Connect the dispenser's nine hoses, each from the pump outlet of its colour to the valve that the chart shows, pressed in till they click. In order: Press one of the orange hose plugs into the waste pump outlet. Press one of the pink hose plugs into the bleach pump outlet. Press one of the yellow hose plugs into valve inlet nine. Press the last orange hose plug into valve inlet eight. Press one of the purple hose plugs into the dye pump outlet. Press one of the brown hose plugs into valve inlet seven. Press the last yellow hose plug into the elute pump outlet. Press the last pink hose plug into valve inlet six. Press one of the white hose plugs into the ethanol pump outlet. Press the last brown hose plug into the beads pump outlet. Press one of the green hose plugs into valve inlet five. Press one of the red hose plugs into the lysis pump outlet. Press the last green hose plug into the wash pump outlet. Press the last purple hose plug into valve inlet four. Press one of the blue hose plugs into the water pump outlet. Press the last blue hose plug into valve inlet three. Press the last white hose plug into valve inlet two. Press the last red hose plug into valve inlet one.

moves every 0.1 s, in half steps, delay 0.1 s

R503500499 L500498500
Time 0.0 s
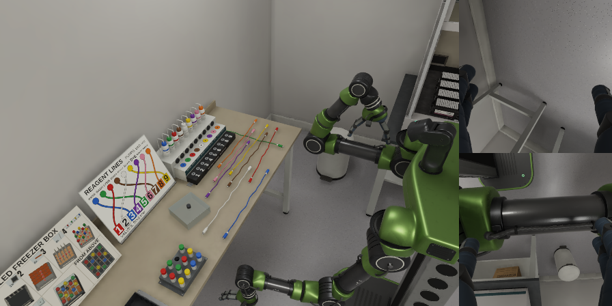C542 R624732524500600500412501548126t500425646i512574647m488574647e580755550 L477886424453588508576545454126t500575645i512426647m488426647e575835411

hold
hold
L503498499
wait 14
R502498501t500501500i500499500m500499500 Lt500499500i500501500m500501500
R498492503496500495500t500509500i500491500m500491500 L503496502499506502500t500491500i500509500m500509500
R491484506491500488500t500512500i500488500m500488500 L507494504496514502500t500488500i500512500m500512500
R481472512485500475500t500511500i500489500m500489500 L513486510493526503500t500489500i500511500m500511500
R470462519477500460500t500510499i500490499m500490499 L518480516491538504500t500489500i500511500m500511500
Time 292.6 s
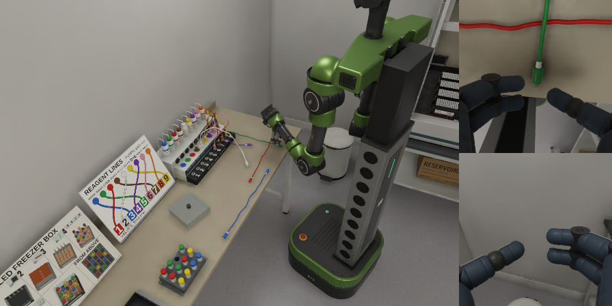C542 R684797733521507597597492479022t500480630i512519631m488519631e646783601 L546818627510599493549501587022t500520630i512481631m488481631e574784543

L503526499
L502540501
L502546501
L501546498
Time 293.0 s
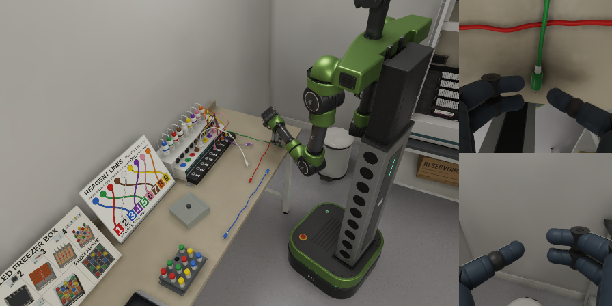C542 R684797733521507597597492479022t500480630i512519631m488519631e646783601 L546822627510599493549501587022t500520630i512481631m488481631e574784542

L501540498
L501536498
L501530498
L501526498
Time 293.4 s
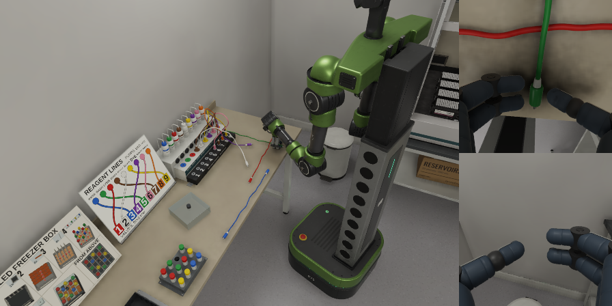C542 R684797733521507597597492479022t500480630i512519631m488519631e646783601 L546829627510599493549501587022t500520630i512481631m488481631e574784541

L499518497
Lt500497501i500504500m500505499
Li500504501
Lm500505500
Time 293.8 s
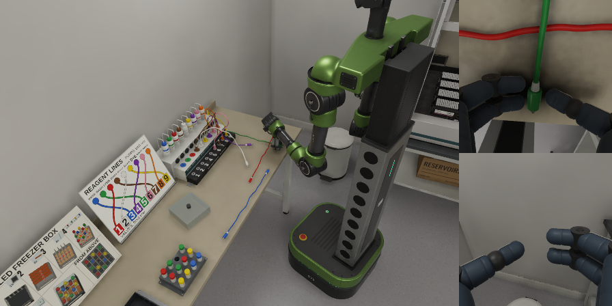C542 R684797733521506597597492479022t500480630i512519631m488519631e646783601 L547830628510599494549500587018t500518628i512483629m488483631e575784541

Lt500497502i500504501m500505500
Lm500505500
Lt500498502i500503501m500502500
Lt500503502i500503501m500500499
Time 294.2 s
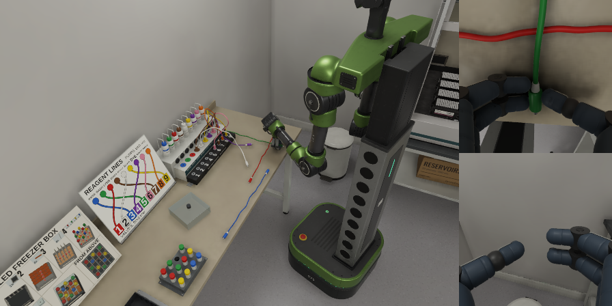C542 R684797733521507597597492479022t500480630i512519631m488519631e646783601 L546830628510599494549500587010t500514627i512487629m488488631e575784541

Li500503501m500499499
Lt500502502i500499501m500502499
Lt500493497i500504498m500508496
Lt500484490i500510495m500515492
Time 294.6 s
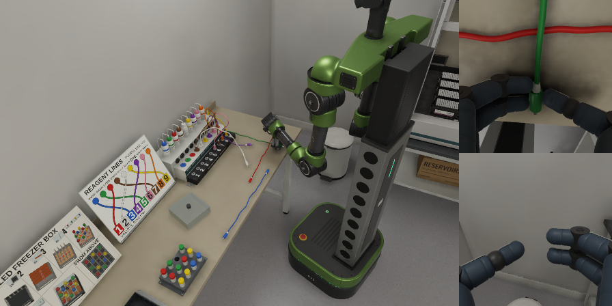C542 R684797733521506597597492479022t500480630i512519631m488519631e646783601 L546830627510599494549500587010t500515627i512489629m488487630e575784541

Lt500479485i500515492m500518489
Lt500482487
hold
L502508497
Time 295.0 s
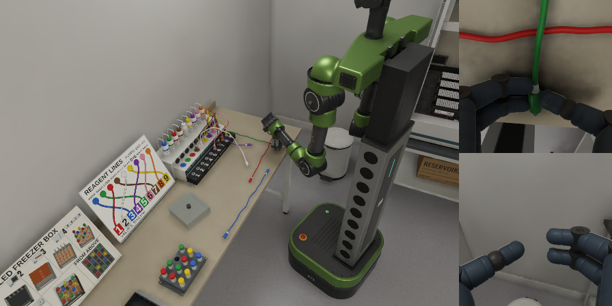C542 R684797733521506597597492479022t500480630i512519631m488519631e646783601 L546830627510599494549501587005t500511625i512490627m488489630e575784541

L502498497
L502488497
L502476497
L501464498
